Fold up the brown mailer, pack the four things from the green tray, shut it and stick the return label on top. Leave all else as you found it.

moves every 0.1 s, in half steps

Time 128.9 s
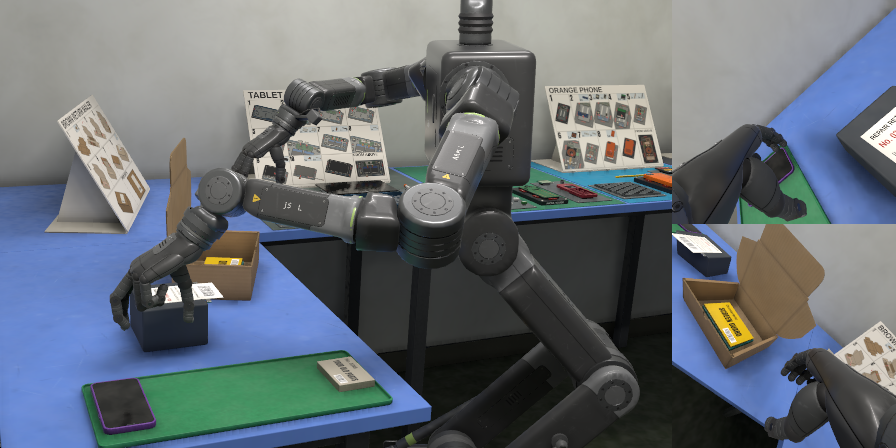C515 R466615735500600500410500457062t515508624i521585625m504585625r488586621l473588609e534567809 L440626566501600500596499527080t515501625i524406626m506406625r490460566l479461559e540582555

L470502389500486500500
L470502389498486501500
L471500397498488501500
L482498434498492501500
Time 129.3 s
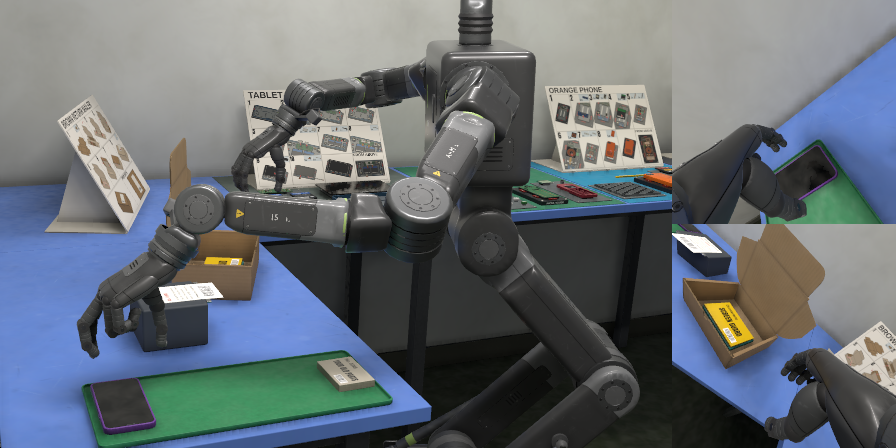C515 R465615735500600500410500457062t515508624i521585625m504585625r488586622l473588609e534567809 L433627541501600501593499537080t515501625i524406626m506406625r490460566l479461559e534581557

hold
L500498500
hold
hold
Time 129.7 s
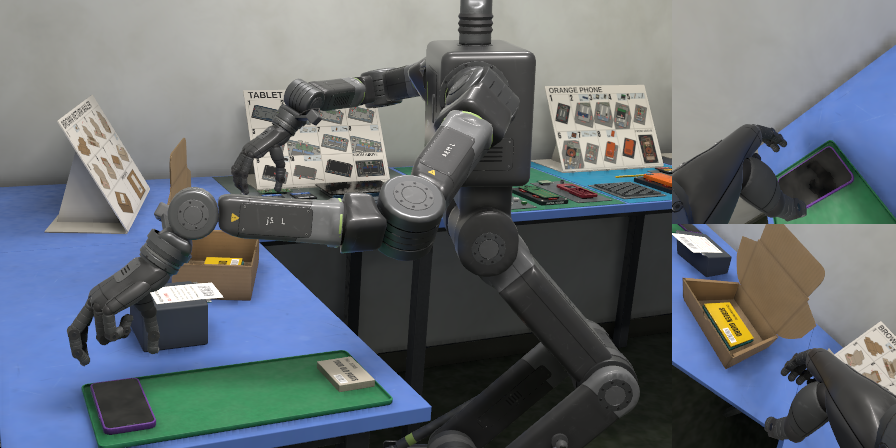C515 R465615735500600500410500457062t515508624i521585625m504585625r488586621l473588609e534567809 L432627537500600500592500539080t515501625i524406626m506406625r490460566l479461559e532581558

hold
hold
L500496503
hold
hold
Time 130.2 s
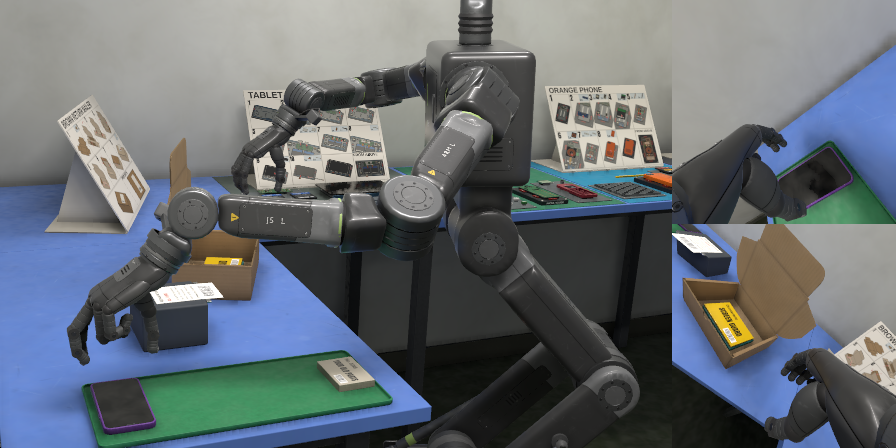C515 R465615735500600500410500457062t515508624i521585625m504585625r488586621l473588609e534567809 L432627537500600500592500539080t515501625i524406626m506406625r490460566l479461559e532581558

hold
L504522502
L505548503
L507564505
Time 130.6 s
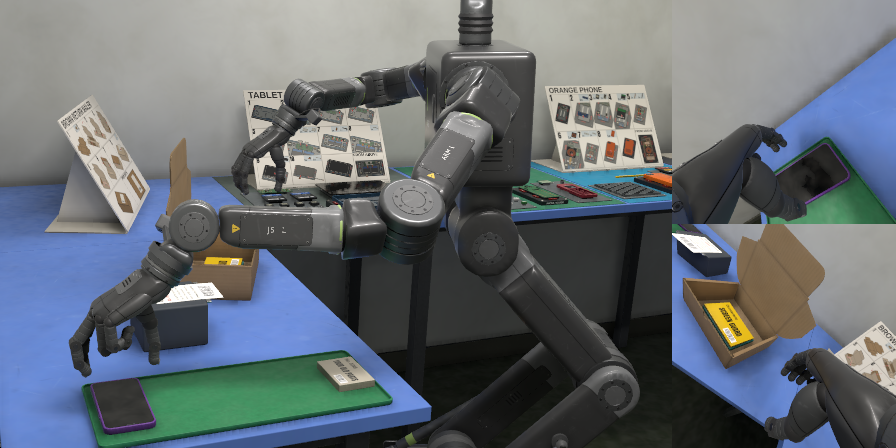C515 R466615735500600500410500457062t515508624i521585625m504585625r488586621l473588609e534567809 L433631538500600500592500539080t515501625i524406626m506406625r490460566l479461559e533582558

L505558503500502500500
L504548502
L503536503
L501524502
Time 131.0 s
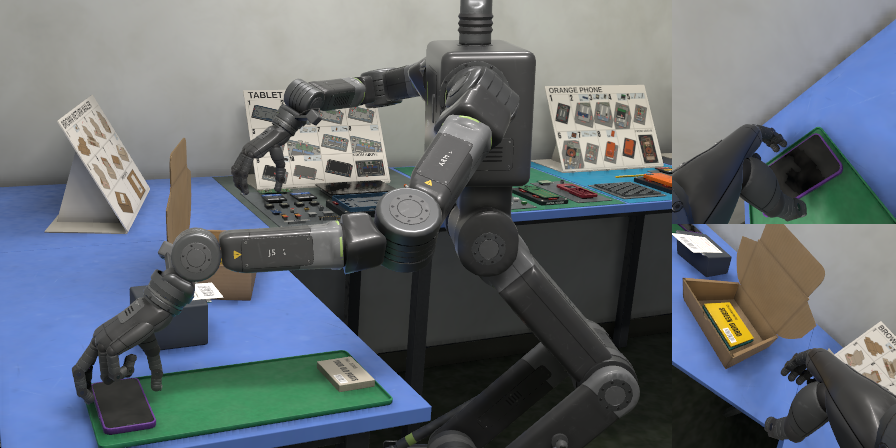C515 R465615735500600500410500457062t515508624i521585625m504585625r488586621l473588609e534567809 L433643538500600500593499538080t515501625i524406626m506406625r490460566l479461559e532586561

L503516500
L503510500
L504504502
L507500505
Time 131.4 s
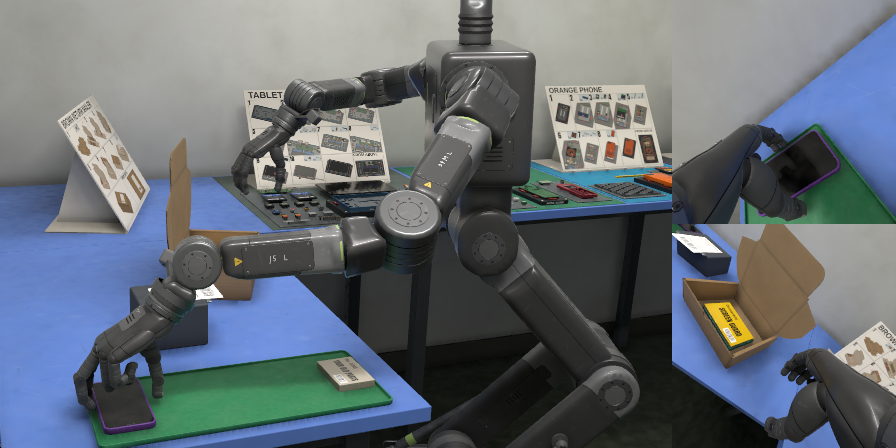C515 R465615735500600500410500457062t515508624i521585625m504585625r488586621l473588609e534567809 L434645538500600500593500538080t515501625i524406626m506406625r490460566l479461559e532587561

L509498505
L511500504
L511504504i500501500
L511506504m500501500
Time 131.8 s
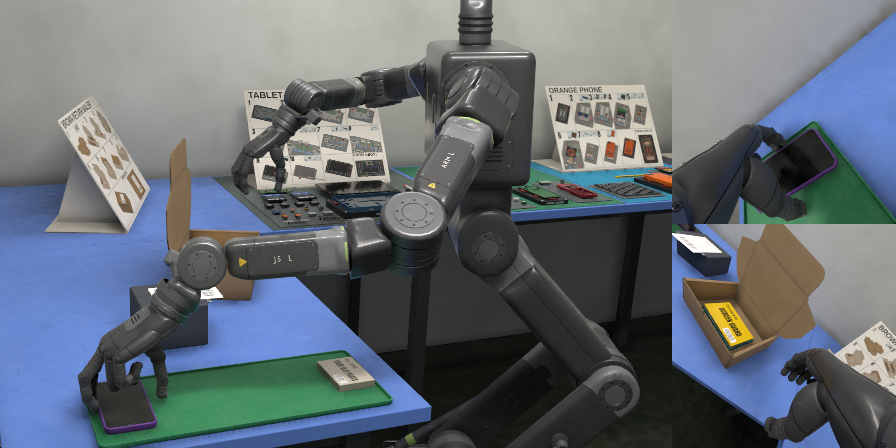C515 R465615735500600500410500457062t515508624i521585625m504585625r488586621l473588609e534567809 L435645539500600500593500538081t515501625i524404625m506404625r490460566l479461559e534587560

L508506504
L507506502i500503500m500503501
hold
Lm500504501
